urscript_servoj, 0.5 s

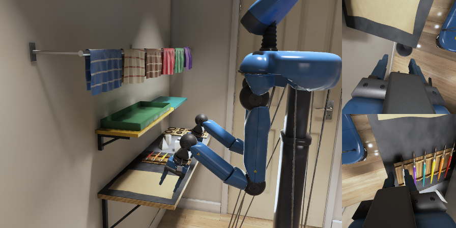R joints 5 -8 132 1 -106 -93, 415 -237 844, 30 0 -95, 95 -1 30, 30. L joints 3 -10 136 1 -104 -93, 417 230 863, 37 0 -93, -93 0 -37, 59. Torso joints 613. Base. Camera 106 1441 1468, 24 -95 -22, -97 -25 2
servoj([0.0797, -0.1434, 2.3003, 0.0242, -1.8554, -1.6297]) # right
rq_move(174) # right
servoj([0.0528, -0.1689, 2.3703, 0.0182, -1.8181, -1.6158]) # left
rq_move(95) # left
set_torso([0.613])
set_base([0.000, 0.000, 0.0000])

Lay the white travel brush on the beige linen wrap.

servoj([0.1984, -0.0157, 2.0914, 0.0286, -1.8928, -1.7248]) # right
servoj([0.0538, -0.1703, 2.3716, 0.0186, -1.8176, -1.6165]) # left
set_base([0.000, 0.000, 0.0001])
